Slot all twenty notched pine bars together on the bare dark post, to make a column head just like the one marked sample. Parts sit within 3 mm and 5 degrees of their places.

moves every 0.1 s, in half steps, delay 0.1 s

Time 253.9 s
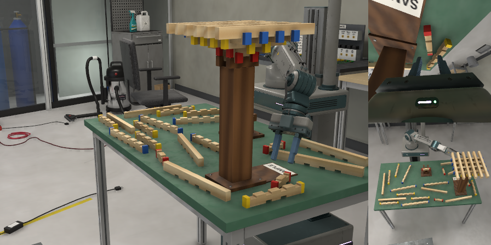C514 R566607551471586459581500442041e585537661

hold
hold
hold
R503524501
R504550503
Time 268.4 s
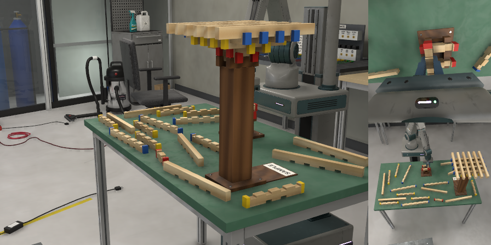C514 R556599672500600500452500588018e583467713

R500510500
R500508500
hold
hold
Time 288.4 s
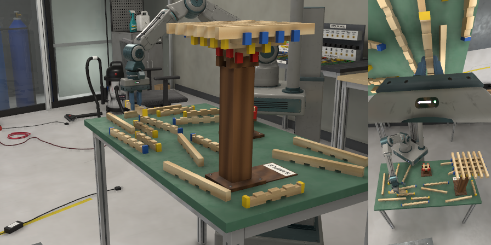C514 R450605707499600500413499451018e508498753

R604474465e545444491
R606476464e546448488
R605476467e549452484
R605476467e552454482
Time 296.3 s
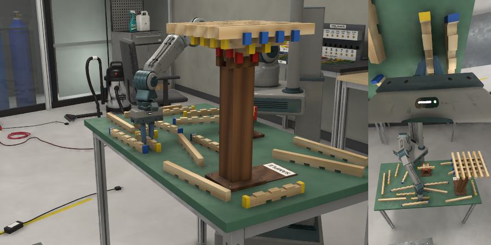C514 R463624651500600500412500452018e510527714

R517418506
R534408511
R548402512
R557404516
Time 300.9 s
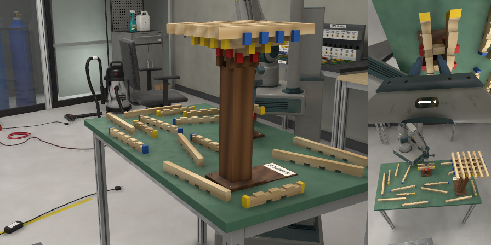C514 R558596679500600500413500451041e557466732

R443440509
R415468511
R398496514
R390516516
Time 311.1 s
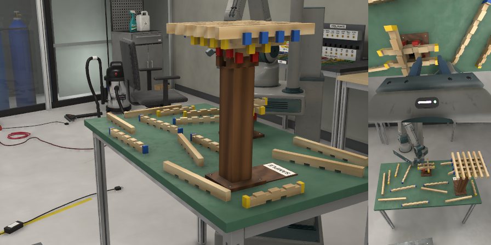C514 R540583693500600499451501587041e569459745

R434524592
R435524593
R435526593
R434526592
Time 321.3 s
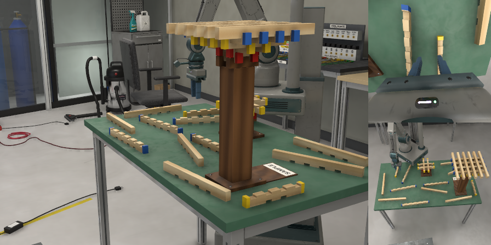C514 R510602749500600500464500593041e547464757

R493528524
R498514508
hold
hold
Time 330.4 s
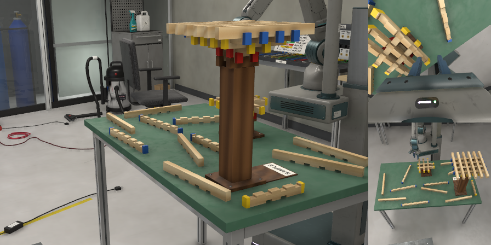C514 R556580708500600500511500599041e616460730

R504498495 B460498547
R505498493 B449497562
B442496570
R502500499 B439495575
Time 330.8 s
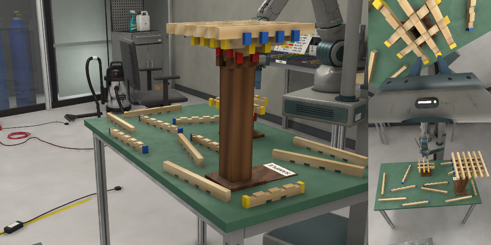C514 R572580683500600500498500600041e626460716

B440495574
B444496567
B452497555
B463498541
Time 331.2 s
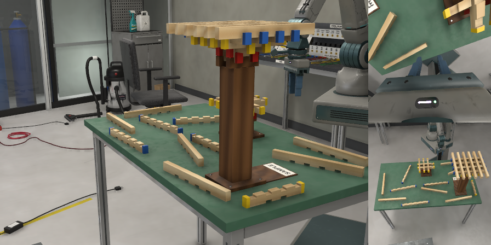C514 R601580649500600500478500598041e647460693

R497500504 B478498526
B493499511
R494500506 B505499510
B515499524
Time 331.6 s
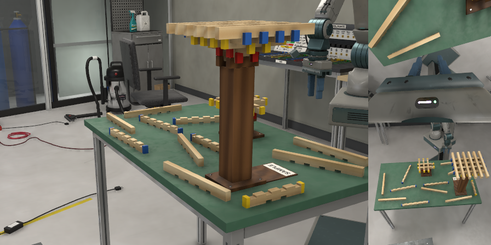C514 R612580640500600500471500596041e657460684

R500500500 B524500546
R501500497 B531501563
R501500497 B535501572
B537502574
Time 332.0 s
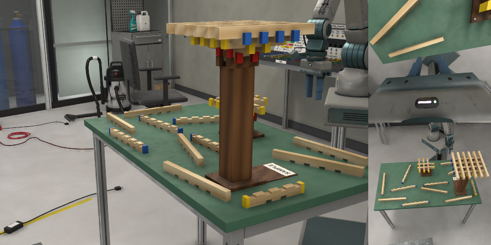C514 R610579634500600500459500591041e651460684

B536502574
B533502568
B527501555
B519500539
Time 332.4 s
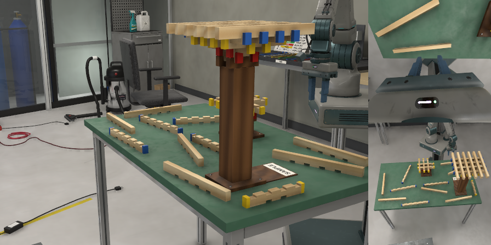C514 R610579623500600500442500582041e641460681

B510500521
R501500502
R499500503
hold
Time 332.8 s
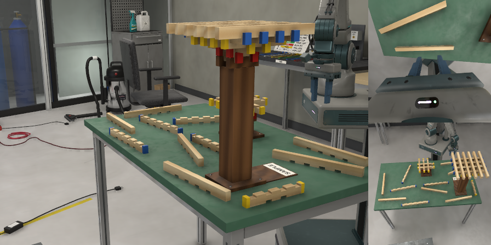C514 R611580621500600500438500578041e637460679

hold
hold
R500500500
hold
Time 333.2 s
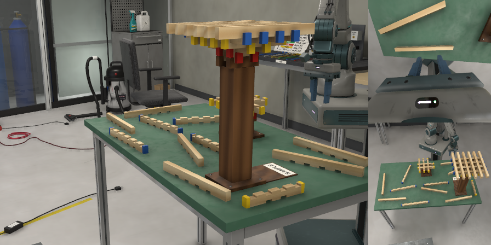C514 R611580621500600500438500579041e637460679

hold
R495502491502492499500
R492504482503482496500
R486508471503470496500
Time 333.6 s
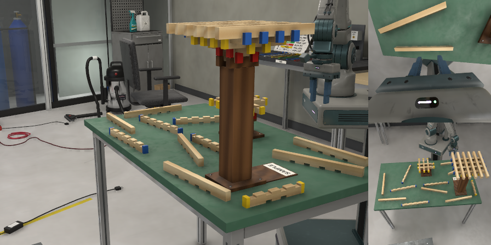C514 R610580620501600501435500576041e637460678

R484510468504464495500
R482510464505462497500
R481512462505462497500
R482512464505462497500
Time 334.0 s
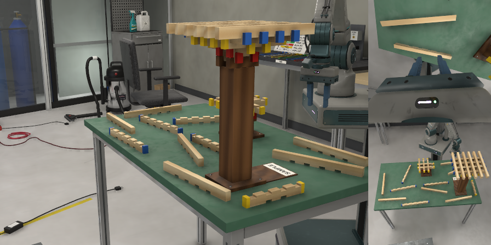C514 R607582613503600505418500557041e631464672

R482510464505462497500
R482510464505462497500
R481510462505460497500
R481512462506460499500
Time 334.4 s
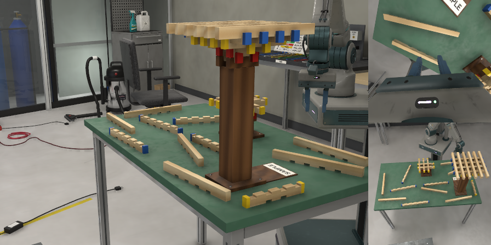C514 R603584605504599510405500532041e625469664

R481512462506462499500
R482510464507462501500
R480510463507462501500
R480510463505462502500
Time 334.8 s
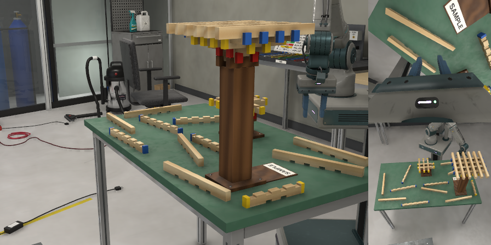C514 R599587597501599516400500504041e620475657

R480510463505462502500
R480510463505460502500
R480512463507460501500
R479512462505462502500
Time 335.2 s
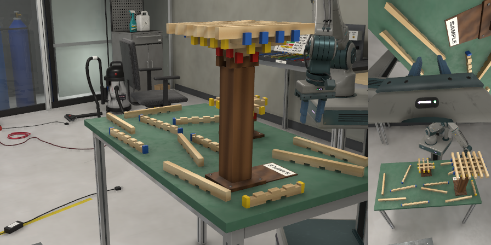C514 R595589589495598520403500475041e617482650

R479510462506462503500
R480508463505462504500
R479510462505462504500
R479510462505462504500
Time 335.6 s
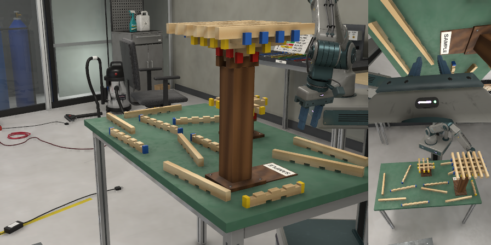C514 R590591581488597522414500449041e615489644

R479512462505462504500
R479510462506460506500
R478510460504460507500
R479510459503462505500
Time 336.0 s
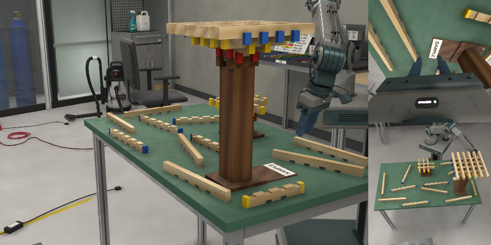C514 R585593573478595521432501427041e614496638

R478510460503462505500
R478510460502462508500
R478510460502462508500
R479510459501462506500
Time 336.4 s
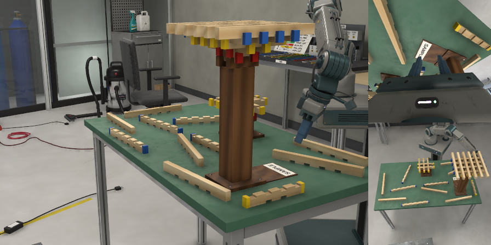C514 R581596564469594516454500411041e614502634

R479510459501460506500
R479510459501460506500
R479510459499462507500
R479510459499462507500
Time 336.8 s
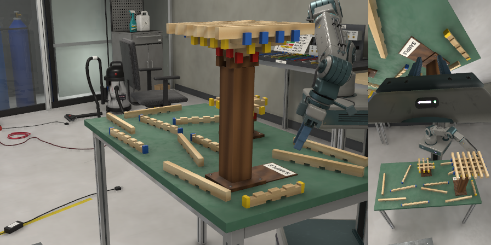C514 R577598556462592508481501402041e614507631

R480510456499460507500
R481510458499460507500
R479512459498462508500
R480512461498462508500
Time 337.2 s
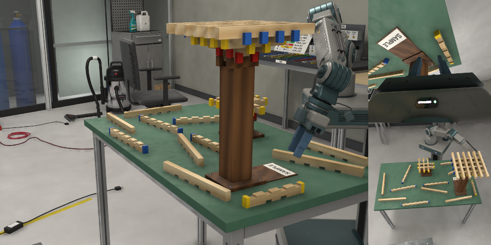C514 R572600547457590496510500401041e613512629

R482514460498462508500
R483518461497462506500
R485520465497464506500
R491522475497472506500
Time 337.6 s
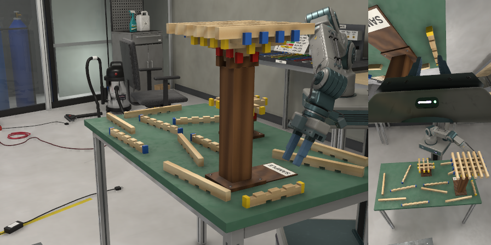C514 R569604538456588483537500407041e611516628

R496522484497480504500
R497514495
R497506499
R500500500
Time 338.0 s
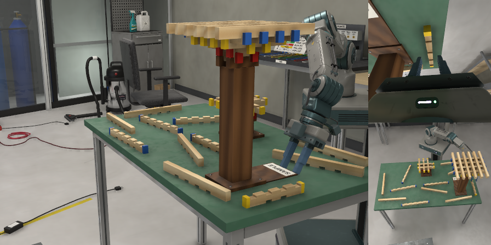C514 R567607535456587476548500412041e609519627

hold
R500502500
R503524501500498500500
R505548502
R504560503500498500500
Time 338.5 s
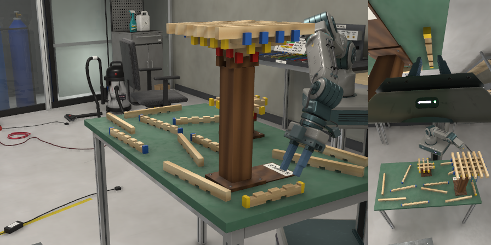C514 R568611535456587476548500412041e609520627

R500556500
R500544500
R501530502
R501512502
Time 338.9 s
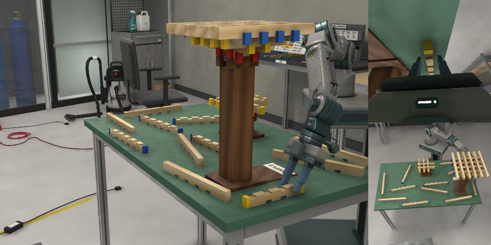C514 R568622535456587476549500413041e609527625

R501504502
hold
R500500500500500500460
hold
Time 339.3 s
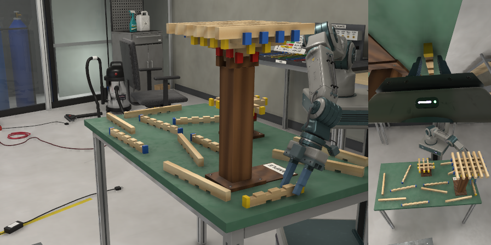C514 R568623535456587476549500413041e610528625

hold
hold
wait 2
R503474498
R511450491
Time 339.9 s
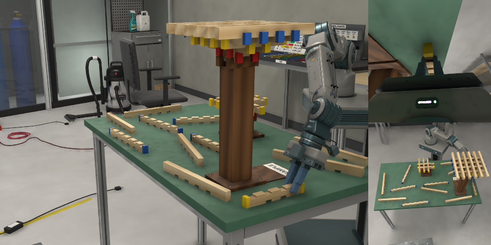C514 R568623535456587476549500413018e610528625

R538440474
R566452459500502500500
R585468464500508500500
R587482484500516500500
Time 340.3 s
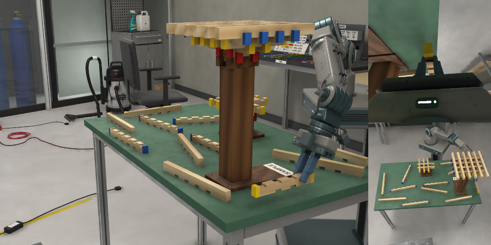C514 R575612530456587476548500412018e614524623

R575490507500526500500
R560494522500534500500
R549496535500538500500
R543496545500538500500
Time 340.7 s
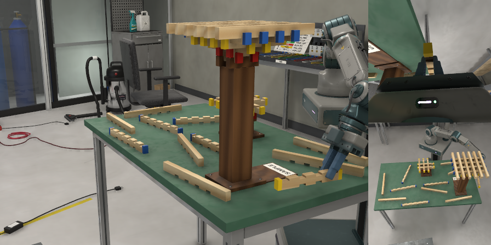C514 R591610530453587483533500405018e625522620

R536496553502540499500
R529494557502540499500
R524494560502540499500
R521492562501538502500
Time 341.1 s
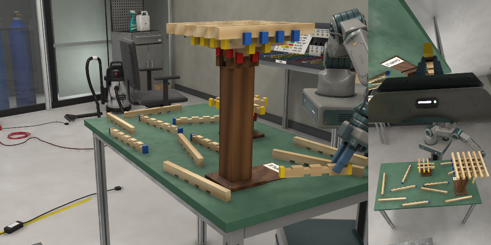C514 R599609541450587497504500400018e630517620

R514492563503538501500
R511490565502540499500
R508490564500540500500
R506490565500538500500
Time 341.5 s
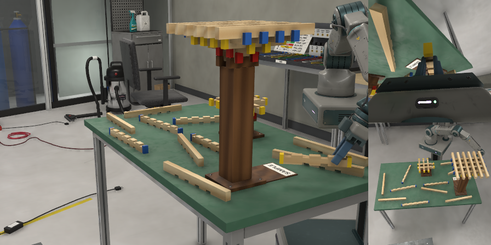C514 R603607554451587512476500403018e632511622

R504490564502538499500
R499490564502540499500
R497488564502540499500
R495488565500538500500
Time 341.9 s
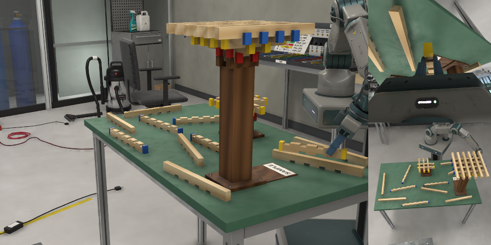C514 R603605567457587525450500413018e631505625

R494488563500538500500
R493488561502540499500
R490486560502540499500
R490486560500538500500
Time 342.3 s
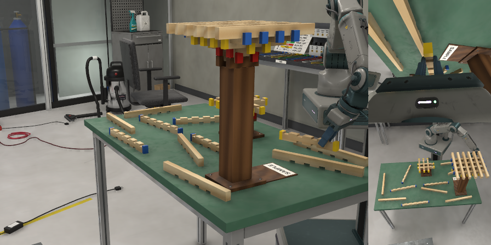C514 R602603580465587536427500431018e629499630

R490486560500538500500
R489486559502540499500
R484486557502540499500
R484484557500538500500
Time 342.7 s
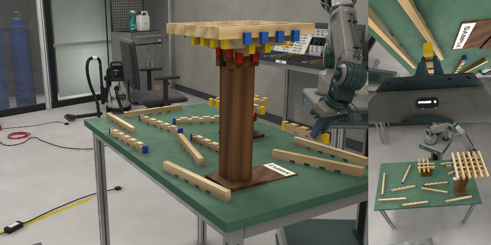C514 R600600593477587544411500454018e625494635

R484484557500538500500
R483484555500540500500
R479486553502540499500
R477484554502538499500
